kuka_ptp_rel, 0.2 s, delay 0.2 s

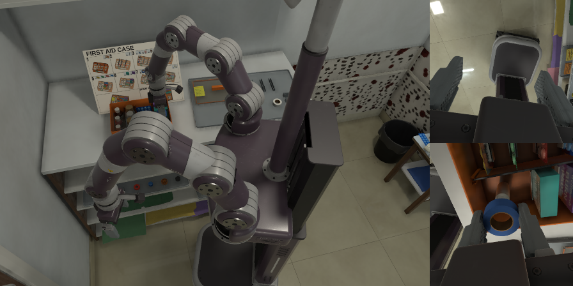R joints 29 35 36 83 4 28 -52, 409 -372 114, -2 5 -100, 33 -94 -5, 43. L joints -2 23 20 108 0 29 2, 419 179 212, 0 0 -100, 0 -100 0, 94. Torso joints 816. Base. Camera 93 567 1168, 5 -60 -80, -99 -11 2

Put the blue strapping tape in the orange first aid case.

R: PTP_REL {A1 -0.01, A2 1.84, A3 0.34, A4 -1.17, A5 0.21, A6 -1.00, A7 -0.23}
R: GRIP(32.0)
L: PTP_REL {A1 0.02, A2 0.05, A3 0.00, A4 -0.05, A5 0.01, A6 0.01, A7 -0.03}
